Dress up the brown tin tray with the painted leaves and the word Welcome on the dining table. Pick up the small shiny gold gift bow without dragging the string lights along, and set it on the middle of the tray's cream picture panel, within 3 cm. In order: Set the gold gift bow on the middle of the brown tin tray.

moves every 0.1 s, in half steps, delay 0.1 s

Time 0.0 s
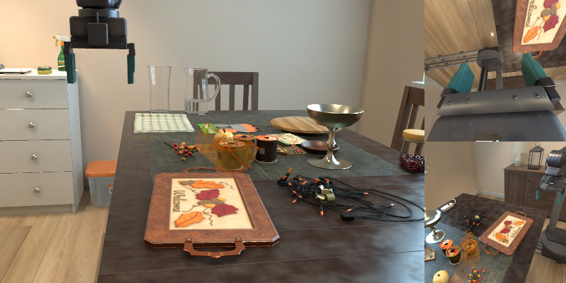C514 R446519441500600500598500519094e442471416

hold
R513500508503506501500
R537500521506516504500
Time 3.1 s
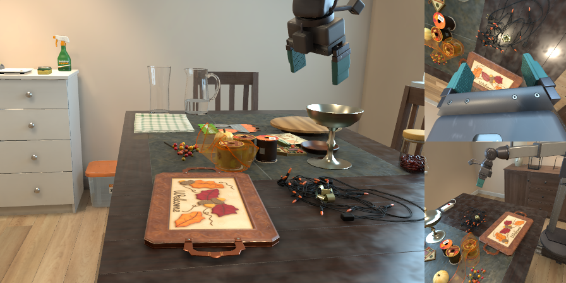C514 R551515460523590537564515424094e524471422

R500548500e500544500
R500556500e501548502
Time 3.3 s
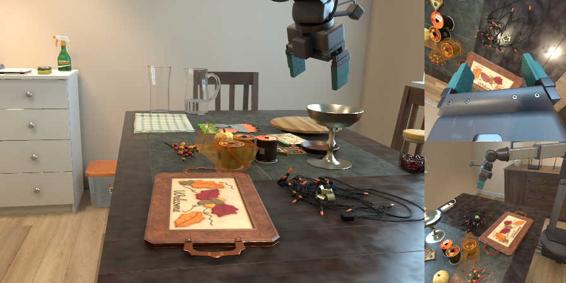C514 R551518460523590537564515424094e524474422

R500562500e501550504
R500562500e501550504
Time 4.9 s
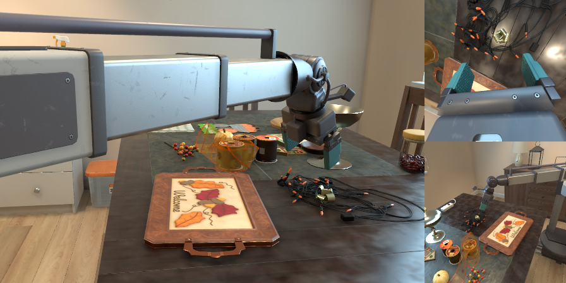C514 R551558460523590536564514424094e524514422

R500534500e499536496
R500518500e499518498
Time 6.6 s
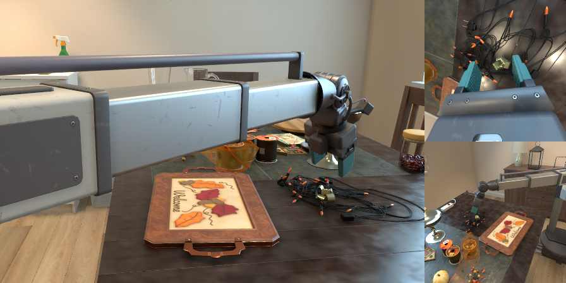C514 R565565469524590537564515424061e537522432

R500516500e503516501
R500534500e503532501
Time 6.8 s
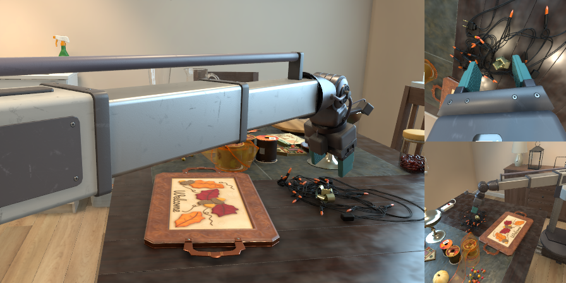C514 R565566469524590537564515424061e537522432

R500552500e503544503
R500560500e504550505
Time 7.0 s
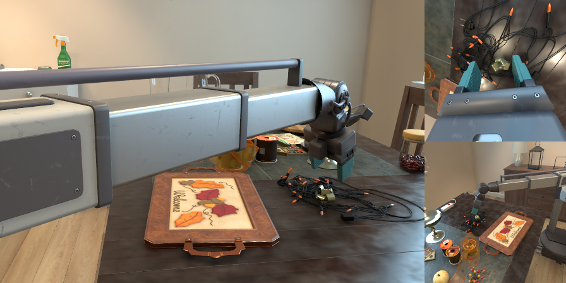C514 R565569469524590537564515424061e537524432

R500560500e504550505
R500552500e502548499
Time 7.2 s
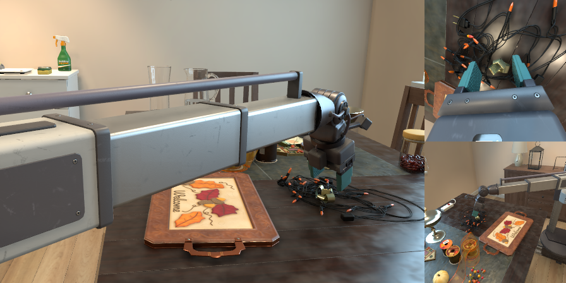C514 R565575469523590537564514424061e537530432

R500538500502500499500e499540498
R500520500
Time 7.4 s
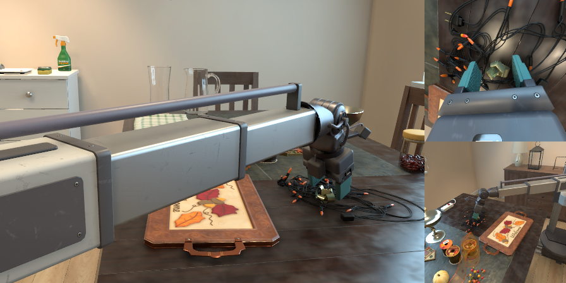C514 R565580469523590537564515424061e537535432

hold
hold
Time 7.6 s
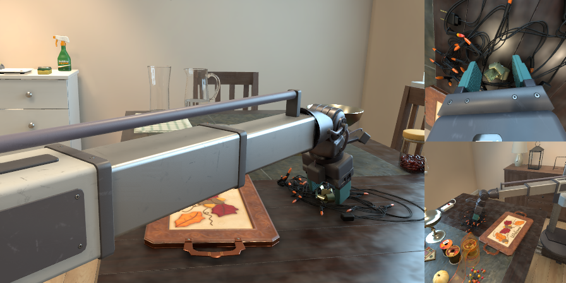C514 R565581469523590537564515424061e537537432

hold
hold
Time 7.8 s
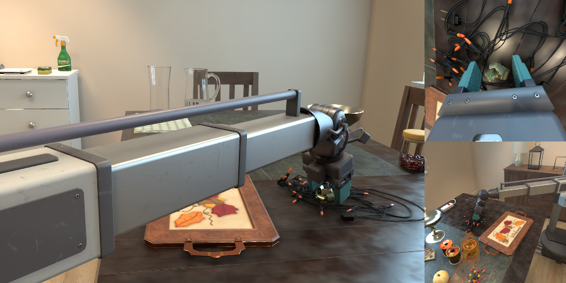C514 R565581469523590537564515424061e537537432

hold
R500500500500500500483
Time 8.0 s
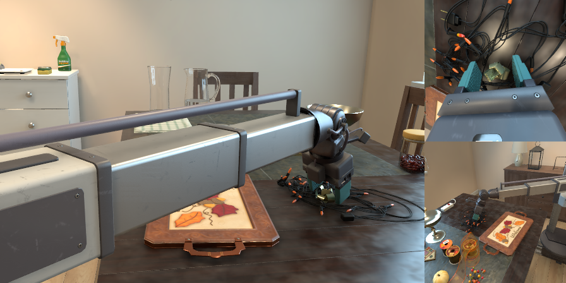C514 R565581469523590537564515424061e537537432

hold
hold
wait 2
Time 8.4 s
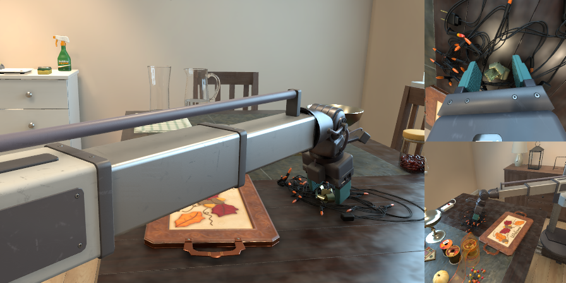C514 R565581469523590537564515424061e537537432

hold
hold
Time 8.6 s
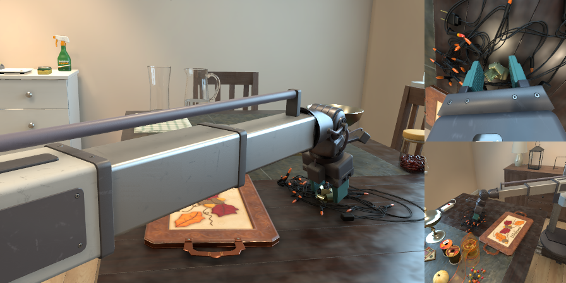C514 R565581469523590537564515424049e537537432

hold
hold
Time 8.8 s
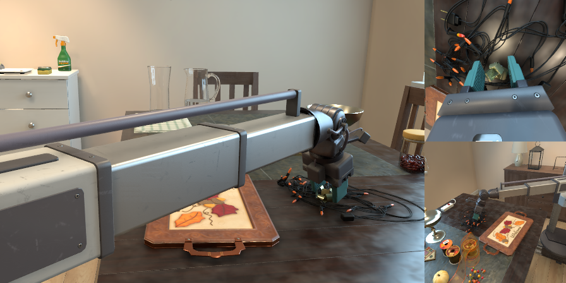C514 R565581469523590537564515424045e537537432

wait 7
R500496500
R500486500e500486500
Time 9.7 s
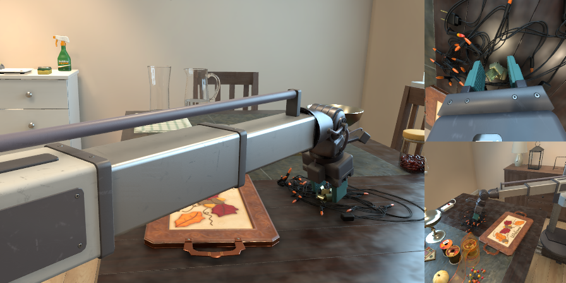C514 R565581469523590537564515424044e537537432

R500468500e500470500
R500452500e499456498
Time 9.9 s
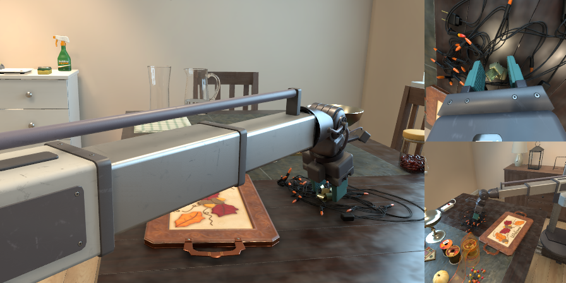C514 R565580469523590537564515424044e537536432

R500442500e499450496
R500442500e499450496
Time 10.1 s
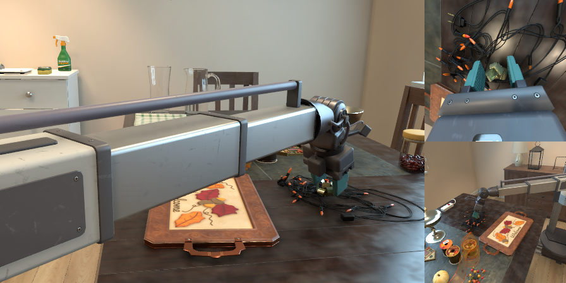C514 R565576469523590537564515424044e537532432

R500448500e500452500
R500460500e501460504
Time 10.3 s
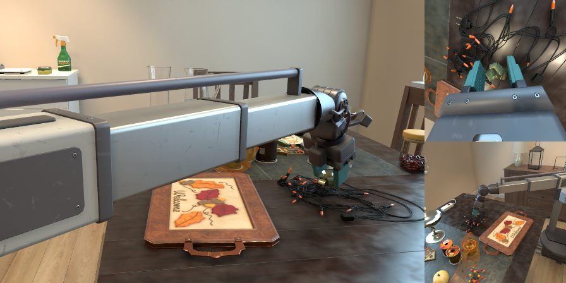C514 R565571469524589538564515425044e537527432

hold
hold
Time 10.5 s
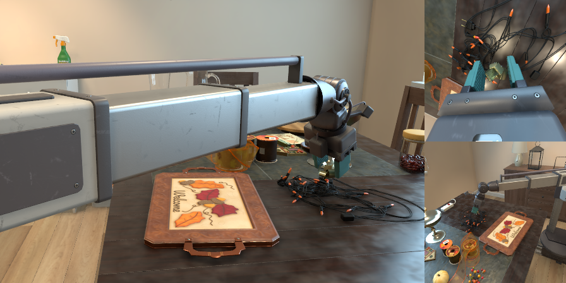C514 R565566469523590537564515424044e537522432

hold
hold
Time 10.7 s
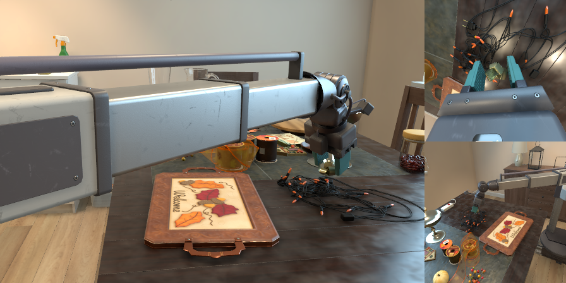C514 R565565469523590537564515424044e537522432

hold
R473500503500494500500
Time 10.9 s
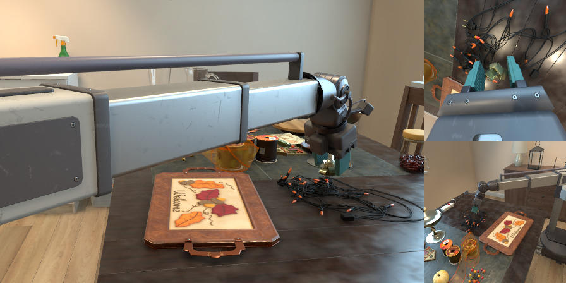C514 R565566469523590537564515424044e537522432

R446500502500490500500
R416500501500486500500
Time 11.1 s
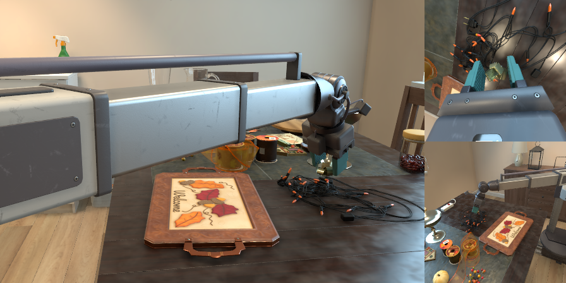C514 R562566470522590538566515426044e536522432

R402500497498484501500
R393500496499484503500
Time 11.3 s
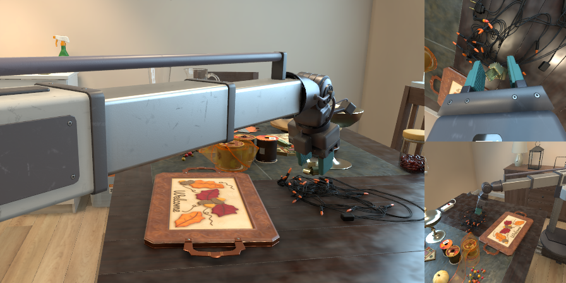C514 R553566469521590539569515429044e530522431

R392500494499484503500
R392500492501482502500
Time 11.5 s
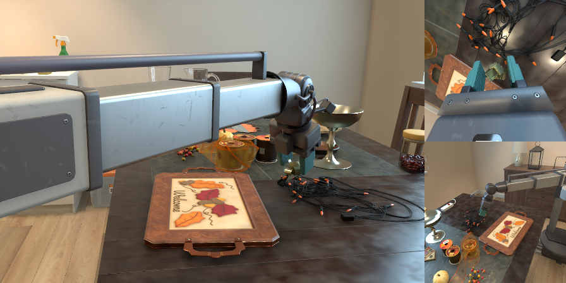C514 R542566469518590539573515433044e521522430

R395502489500482500500
R396502485500482500500
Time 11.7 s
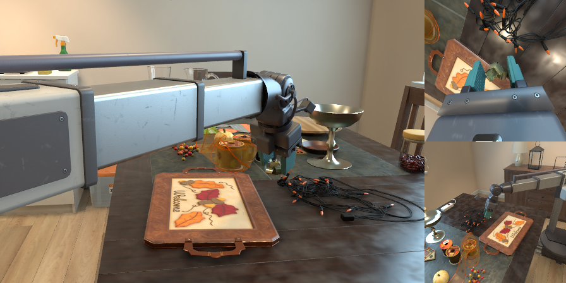C514 R532566468515590540577515438044e512522428

R399502482498484501500
R400500479499482503500
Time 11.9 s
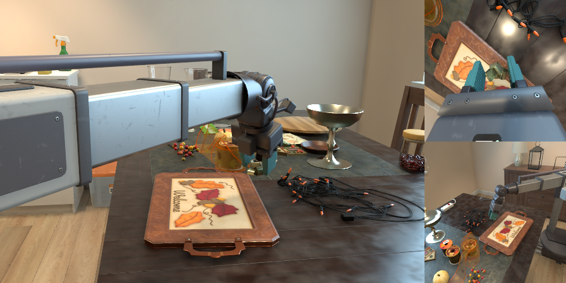C514 R521566467513590541580515442044e504522426

R404500478499484503500
R414500476499486503500
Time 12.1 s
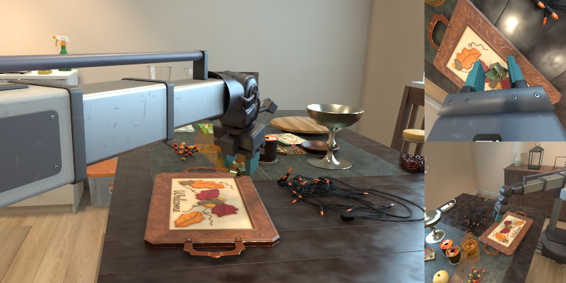C514 R512566465510590541584515447044e496522423

R428500480498490501500
R449500486
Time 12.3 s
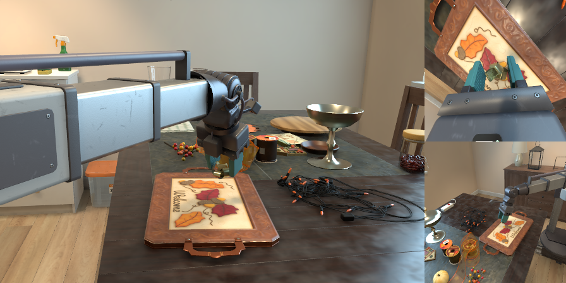C514 R503566462508591542586515451044e489522420

R467500490500498500500
R483500493
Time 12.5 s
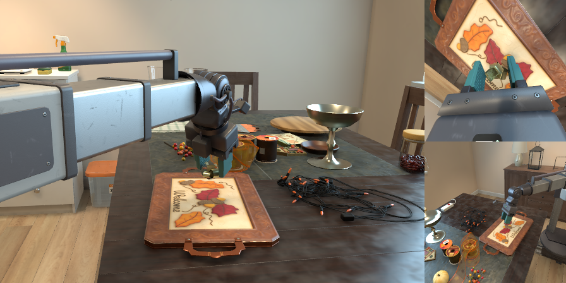C514 R498566461508591541586515452044e484522419

R492500496
hold
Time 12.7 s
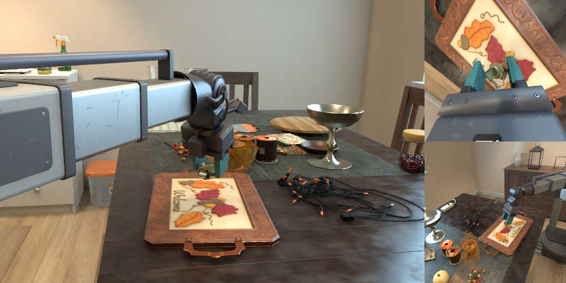C514 R497566460508591542586515452044e482522418

hold
R500502500
R500512500e501512502
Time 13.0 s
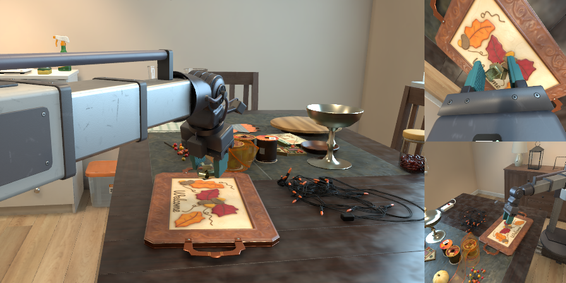C514 R497566460508591542586515452044e482522418

R500528500e501528502
R500544500e501542502
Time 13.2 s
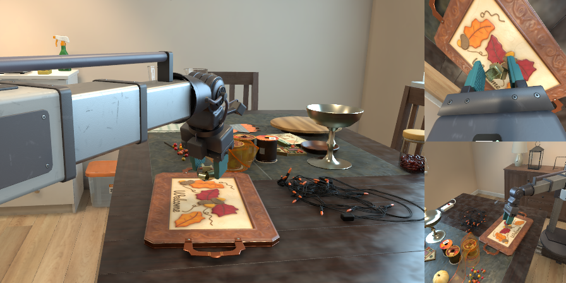C514 R497567460508591542586515452044e482522418

R500552500e501548502
R500548500e501548502
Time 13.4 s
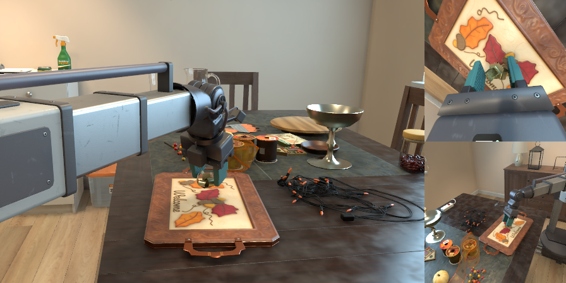C514 R497572460508591541586515452044e482526418

R500534500e501534502
hold
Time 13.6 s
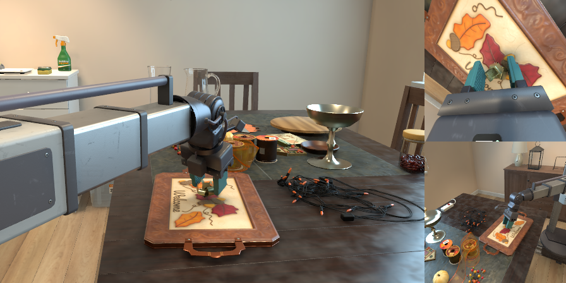C514 R497577460508591541586515452044e482531418

hold
hold
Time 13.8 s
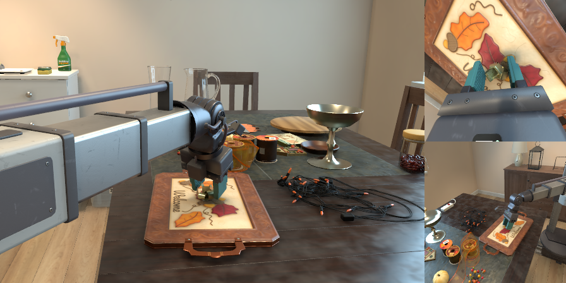C514 R497578460508591542586515452044e482533418

hold
R500500500500500500522
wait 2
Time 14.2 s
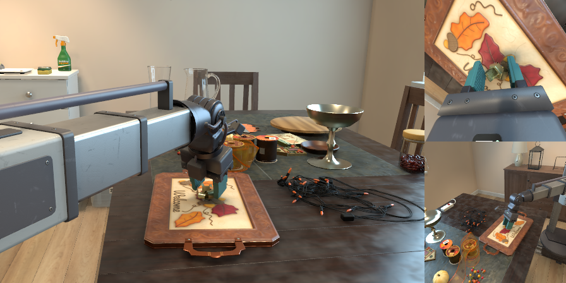C514 R497577460508591542586515452044e482533418

hold
hold
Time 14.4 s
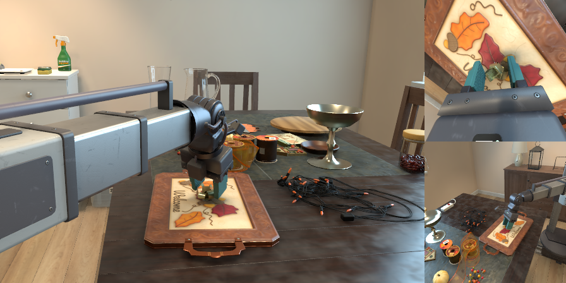C514 R497577460508591542586515452049e482533418

hold
hold
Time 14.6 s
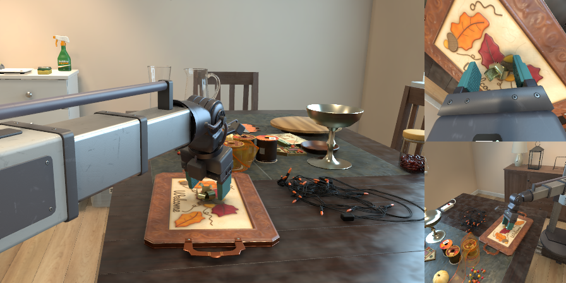C514 R497577460508591542586515452066e482533418

hold
R500498500
R500488500e501488502
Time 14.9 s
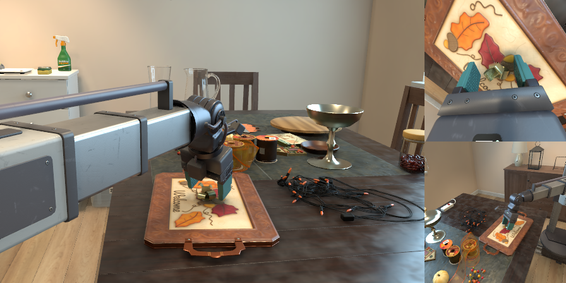C514 R497577460508591542586515452066e482533418

R500474500e501472502
R500456500e500460500
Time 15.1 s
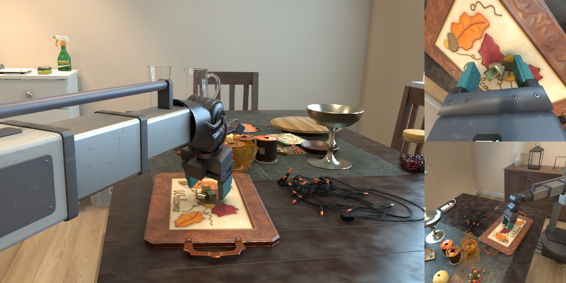C514 R497577460508591542586515452066e482533418

R500442500e501452496
R500436500e500450494
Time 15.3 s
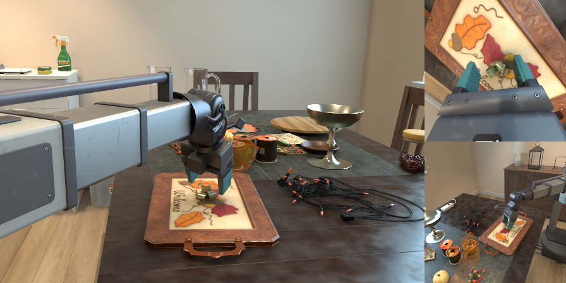C514 R497573460508591542586515452066e482529417

R500440500e501450497
R500442500e500452500
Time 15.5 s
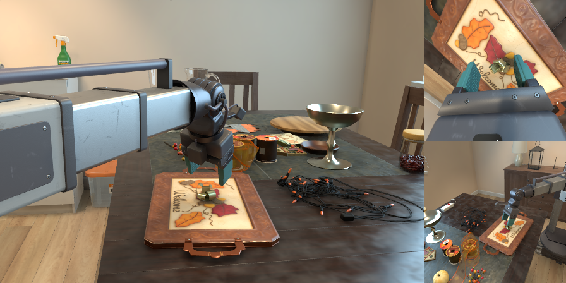C514 R497568460508590543586515452066e482524417

R501442502e500452500
R500446500e501452502
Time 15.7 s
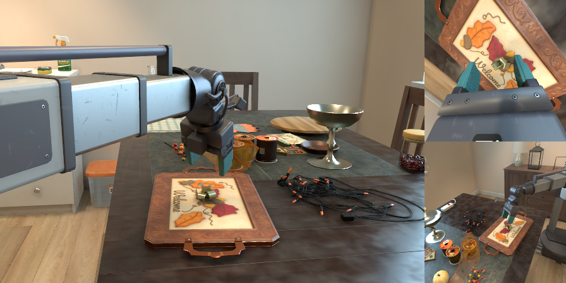C514 R497563460508590543586515452066e482519417

R500460500e502458506
hold
